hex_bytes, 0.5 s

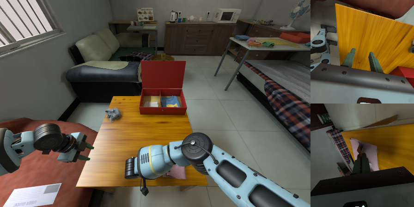R 65 656 143, 79 60 10, -61 80 3, 2. L -331 540 190, 20 98 8, -1 -8 100, 41. Base. Head 0 45. Camera 1232, 0 71 71, 100 0 0

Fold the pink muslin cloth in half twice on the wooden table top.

81684581082480E792FEE800800800800800800A12800800800800800
